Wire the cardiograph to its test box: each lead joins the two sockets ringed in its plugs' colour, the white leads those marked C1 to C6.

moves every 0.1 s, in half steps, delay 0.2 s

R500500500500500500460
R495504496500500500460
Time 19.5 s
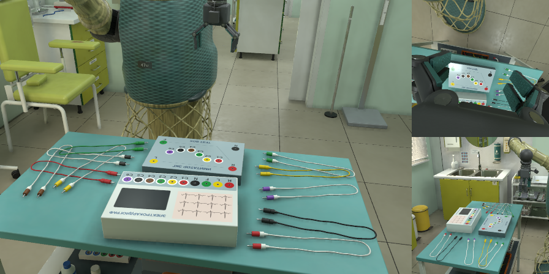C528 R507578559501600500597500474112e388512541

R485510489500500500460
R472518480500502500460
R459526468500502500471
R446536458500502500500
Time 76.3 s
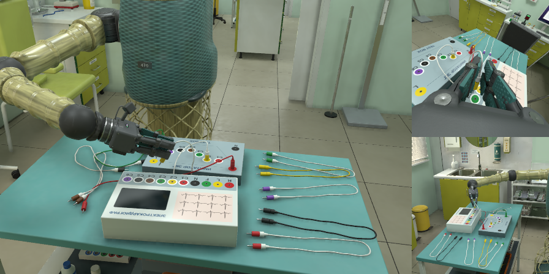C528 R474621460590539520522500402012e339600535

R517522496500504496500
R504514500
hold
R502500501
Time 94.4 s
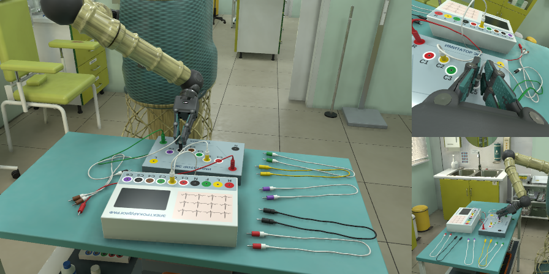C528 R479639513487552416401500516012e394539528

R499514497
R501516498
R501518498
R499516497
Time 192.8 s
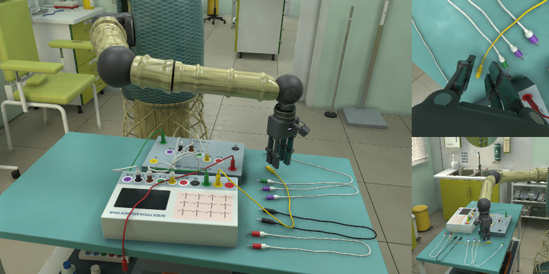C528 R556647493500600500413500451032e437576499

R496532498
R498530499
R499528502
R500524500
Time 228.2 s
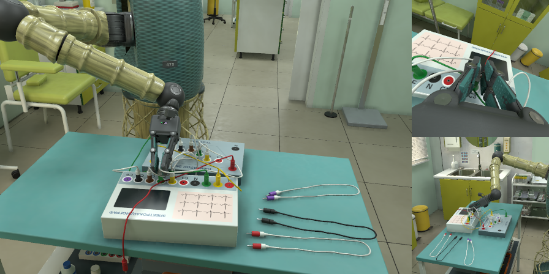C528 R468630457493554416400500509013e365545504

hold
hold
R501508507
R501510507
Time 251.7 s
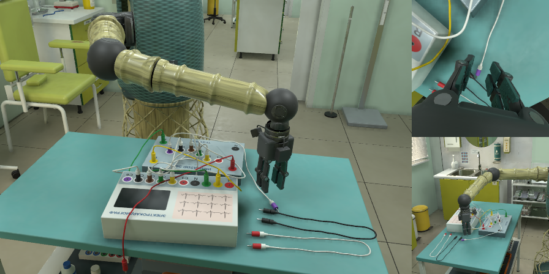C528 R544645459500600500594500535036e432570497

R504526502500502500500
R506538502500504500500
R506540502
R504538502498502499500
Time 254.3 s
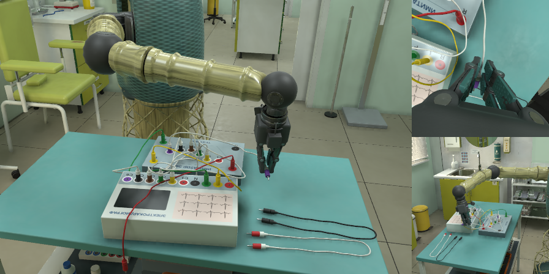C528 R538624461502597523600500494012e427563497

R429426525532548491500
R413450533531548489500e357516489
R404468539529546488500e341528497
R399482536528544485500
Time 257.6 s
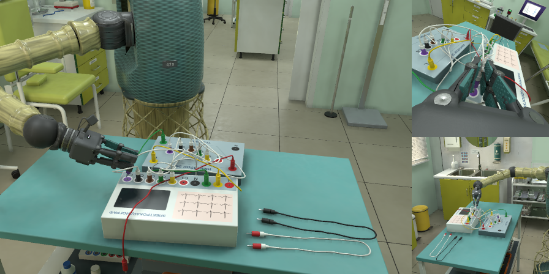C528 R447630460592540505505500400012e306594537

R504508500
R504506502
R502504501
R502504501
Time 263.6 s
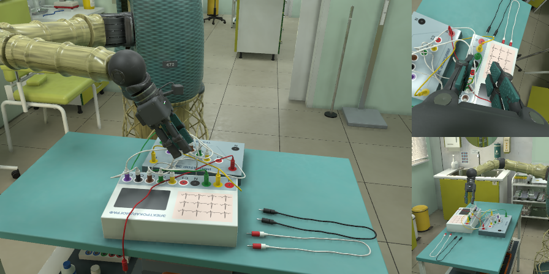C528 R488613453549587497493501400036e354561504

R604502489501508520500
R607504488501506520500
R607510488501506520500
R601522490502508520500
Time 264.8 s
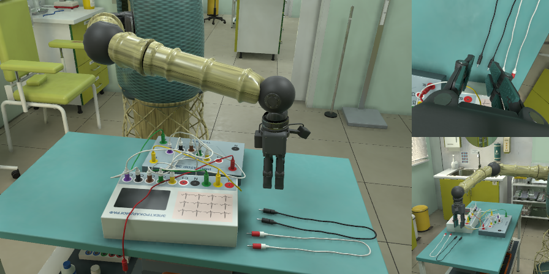C528 R545637446505600499478501403036e437563499

R513528499
R507510499499502502500
R500502500
hold
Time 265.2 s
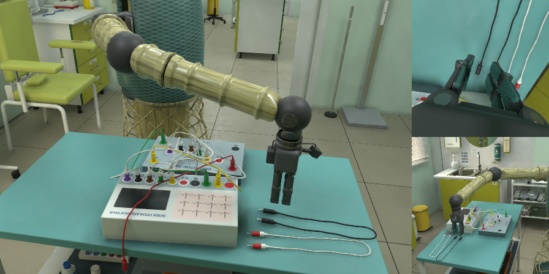C528 R549645446500600500476500403036e445567501

hold
R498512499500500500486
R499526497
R499538497500502500500
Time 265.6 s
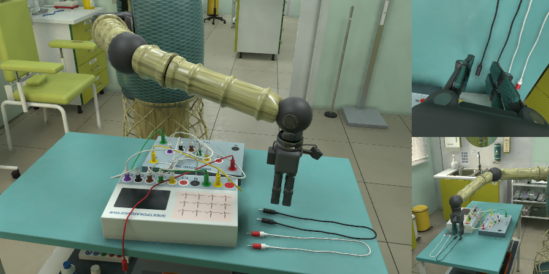C528 R549646446500600500475500403032e445567501

R499540497
R499536497
R500532500
R499528502
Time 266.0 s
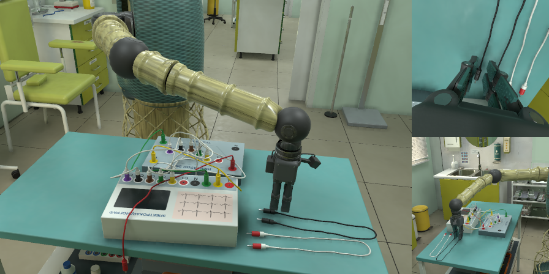C528 R549653445500600500475500403022e446572501

R500522500
R500512500
hold
R502504501500500500478
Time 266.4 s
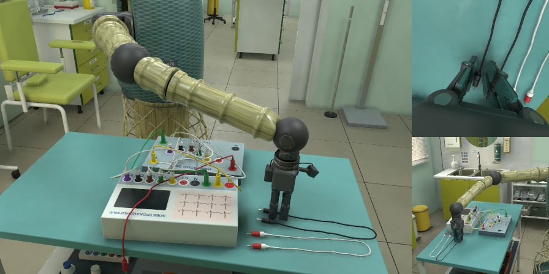C528 R549658445500600500475500403022e446575501

hold
hold
hold
hold
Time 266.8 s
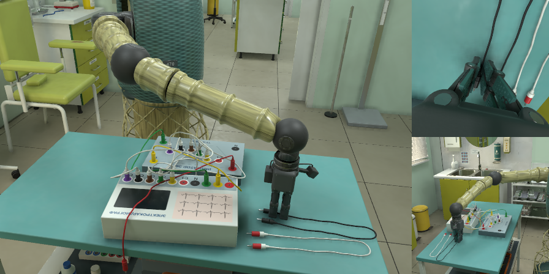C528 R549659445500600500475500403012e446575501

hold
R499490502
R499476502501500498500
R500456506499500493500
R497442514496498488500
R492426520495498481500
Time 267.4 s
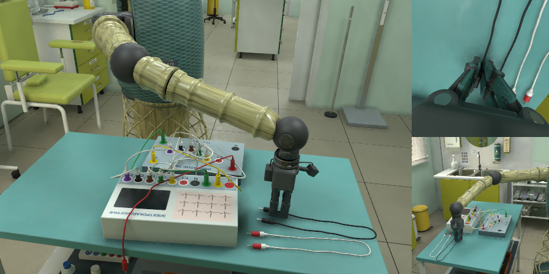C528 R549655445501600500475500403012e444572501

R490414530494496472500
R490410541493496465500
R486414550494494463500e379470485
R482426566494494461500e373484489
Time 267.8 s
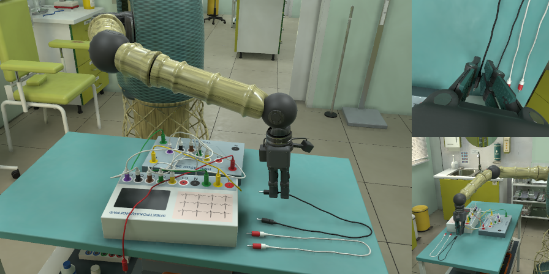C528 R547639451518598495477499403012e424561497

R476446579493494458500
R474466591495494459500
R471480598494494461500
R472492599495494464500
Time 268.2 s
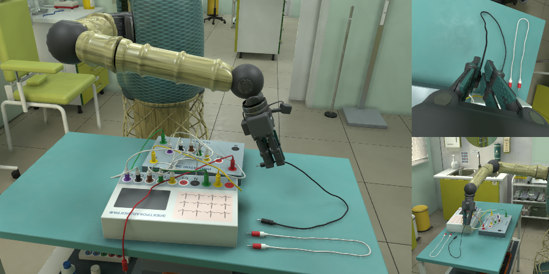C528 R543624468549587490481499402012e398558495

R472496601495494464500e406532507
R470498600497494464500e410544508
R470498600497494464500e418560510
R471496596497494466500e428574512
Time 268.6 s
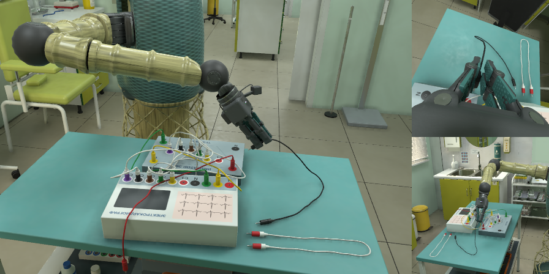C528 R536622490570570488484500401012e377564497

R474498591497496466500e432590513
R479514578497496471500
R483530562498496478500
R489544543499498487500
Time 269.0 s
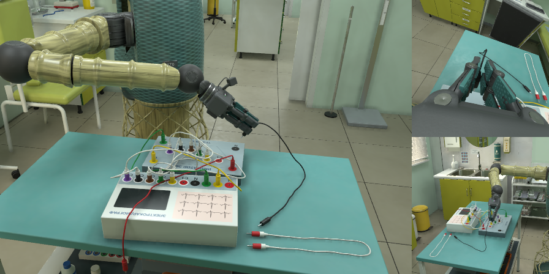C528 R531622507584553488486500401012e363582499

R492548529499498491500
R496540516e491558511
R499528508e497538507
R501514503e501514503
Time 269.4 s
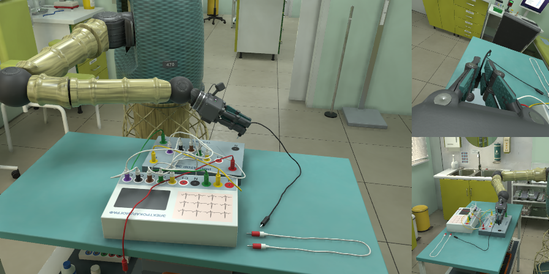C528 R529631516589545490488500401012e359598502

R502506501e500502500
hold
hold
R496504498
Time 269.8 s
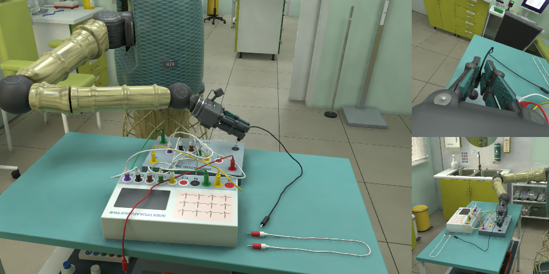C528 R529634516589545490488500401012e359600503

R494510498
R494514498
R499516497
R503512499
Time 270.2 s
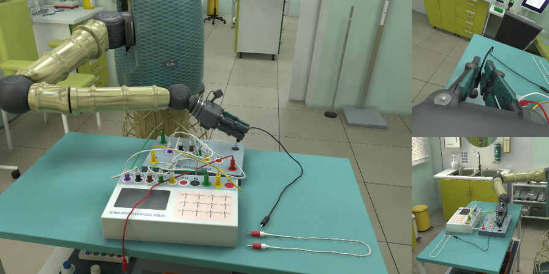C528 R528635516589545490488500401012e358600503

R502510501
R502508501
R503508499
R503508499
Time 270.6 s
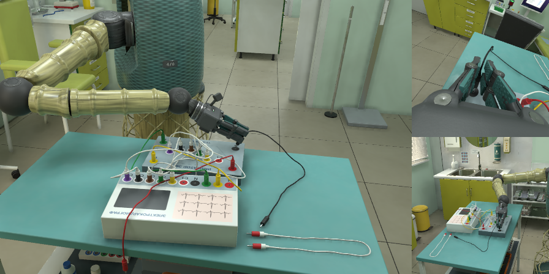C528 R528638515589545490488500401012e359602503

R503506499
R502504501
R502504501
R500504500
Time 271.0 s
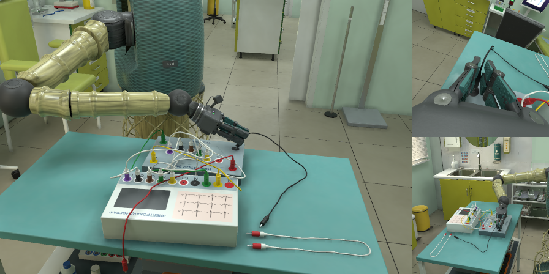C528 R528639515589545490488500401012e359602503

R496504500
R493504501501500503500
R488504502501500507500
R487502501501500509500
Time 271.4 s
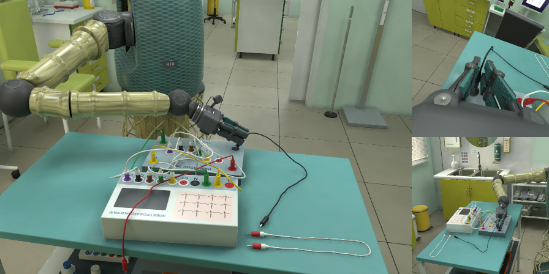C528 R528639515589544490488500401012e358603504

R487504501500500511500
R488504502502500512500
R488506502502500512500
R488506502
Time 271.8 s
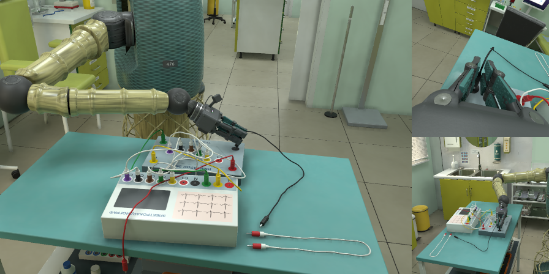C528 R526639516587549490488500401012e358598503

R491506501501500507500
hold
R496502500
hold
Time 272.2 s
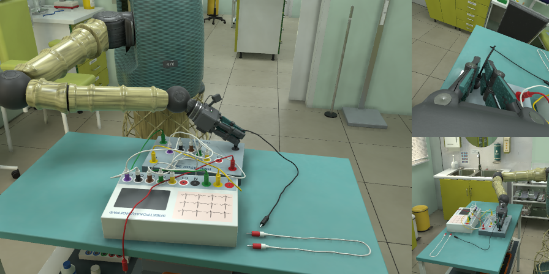C528 R525640516585552491489501401012e358595502

hold
R498504499
R502508501
R503512499
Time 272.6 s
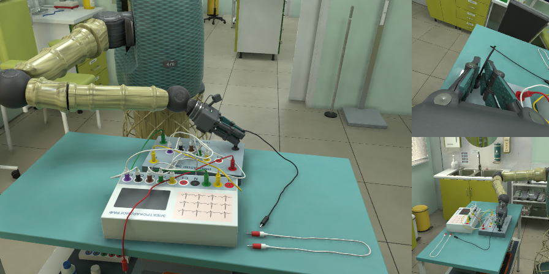C528 R525640516585552491489501401012e358595502

R503514499
R503516499
R503516499
R503516499
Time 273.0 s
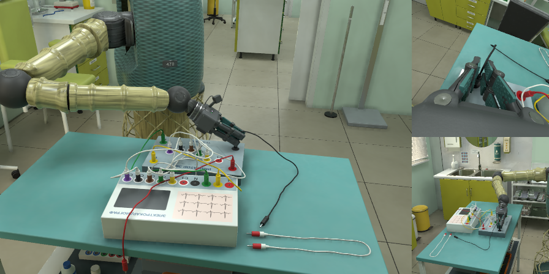C528 R525641516585553490489500401012e359595502

hold
R504516500
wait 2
R503508499
R500502500
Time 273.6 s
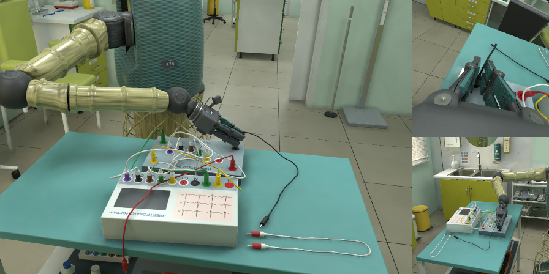C528 R525641516585552490489500401012e359596502

R500498500
hold
hold
R500500500499500502510
R500500500500500500507
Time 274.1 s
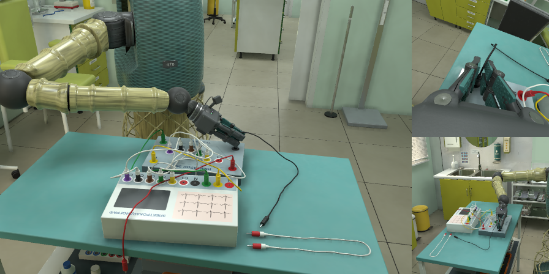C528 R525641516584553490489500401012e359595502

hold
hold
hold
R493492501
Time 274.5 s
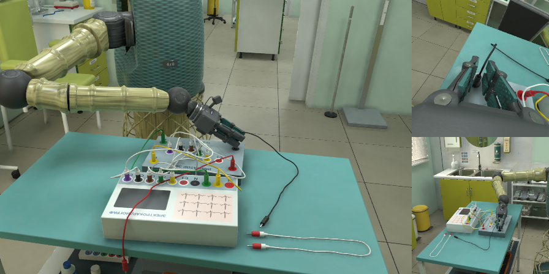C528 R525641516584553490488500401019e359595502

R481482503
R470470505499500502500
R466460503498498504500e468462509
R474446500501492509500e474446505
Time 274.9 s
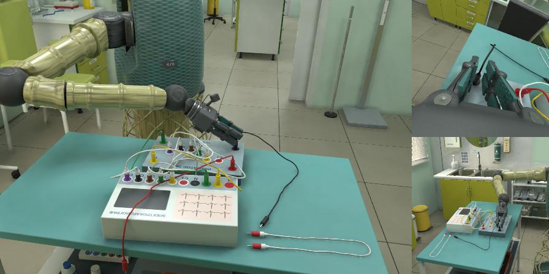C528 R521638516584553490488500401019e355591503

R486436497501484513500e492428499
R499436487501480520500
R507438479500476522517e527392492
R513450462499474523500e541420491
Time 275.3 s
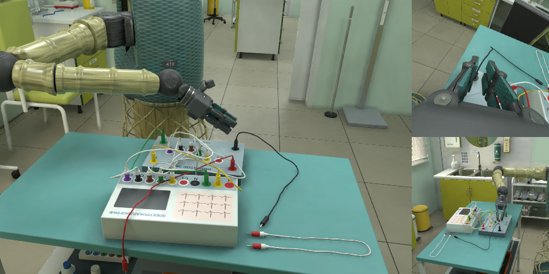C528 R517625515580560498498500400019e353576503

R520470446498472525500e554456485
R529488425498472527500e569484479
R534500412495470528500
R534506406493468527500
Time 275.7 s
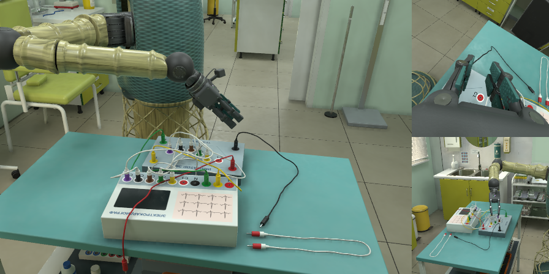C528 R521618503566574512518500402036e364565500

R534506406490468529500
R535508404487468527500
R536508402485468526500
R534516402482468527500
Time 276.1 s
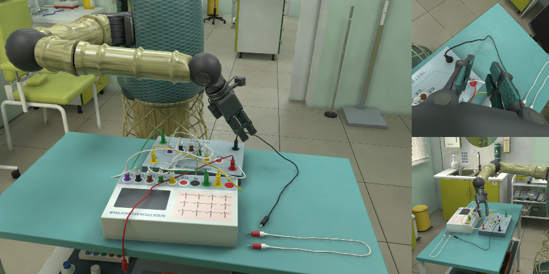C528 R528619483545586521542501409036e385564496

R533524403480468527500
R531538409479468526500
R529552414477468525500
R525566424476468522500
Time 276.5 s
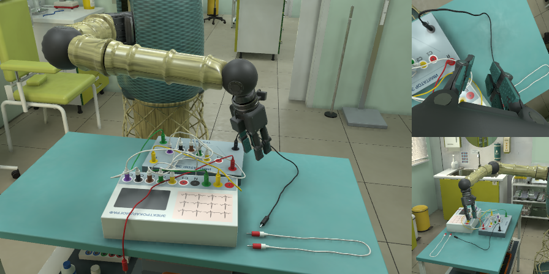C528 R535624462523595520563501422036e410562495

R521572433475470520500
R516568446478474517500
R513558458479478513500
R510544470484486508500
